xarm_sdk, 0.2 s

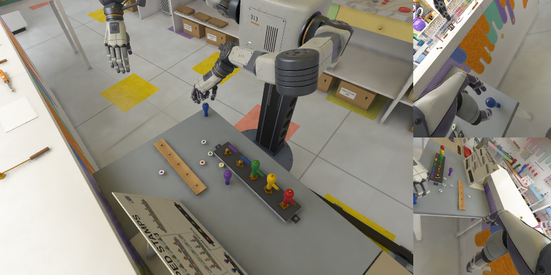R 540 -318 1113, 0 0 -100, 65 76 0, 96, tips 15 -12 123, 21 106 124, 4 106 125, -13 107 122, -28 104 102. L 378 -74 959, 0 0 -100, -81 59 0, 43, tips 15 -18 124, 24 -76 126, 6 -75 125, -10 -40 66, -22 -39 59. Base. Camera 885 500 1638, -42 -48 -77, -71 70 -5
right.set_servo_cartesian([539.8, -318.3, 1112.9, -180.0, 0.1, 139.8])
right.set_gripper_position(850)
right.move_thumb(15.0, -12.0, 123.1)
right.move_index(21.1, 105.7, 124.2)
right.move_middle(4.0, 106.3, 125.3)
right.move_ring(-12.5, 106.7, 121.6)
right.move_little(-28.1, 104.4, 102.2)
left.set_servo_cartesian([377.5, -74.0, 959.1, -179.9, -0.1, -126.3])
left.set_gripper_position(377)
left.move_thumb(15.2, -18.1, 124.4)
left.move_index(24.3, -75.7, 125.7)
left.move_middle(5.8, -75.4, 125.1)
left.move_ring(-9.8, -39.9, 66.2)
left.move_little(-21.5, -39.4, 59.1)
base.move(0.0, 0.0, 0.0)

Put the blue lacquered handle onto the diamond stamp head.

right.set_servo_cartesian([540.0, -319.0, 1112.5, -180.0, 0.0, 139.8])
right.move_ring(-12.6, 106.7, 121.6)
left.set_servo_cartesian([377.5, -74.0, 953.1, -180.0, 0.0, -126.4])
left.set_gripper_position(378)
left.move_thumb(15.7, -17.8, 124.4)
left.move_index(24.3, -75.6, 125.7)
left.move_ring(-9.8, -39.9, 66.3)
left.move_little(-21.0, -39.4, 58.2)
base.move(0.0, 0.1, 0.0)
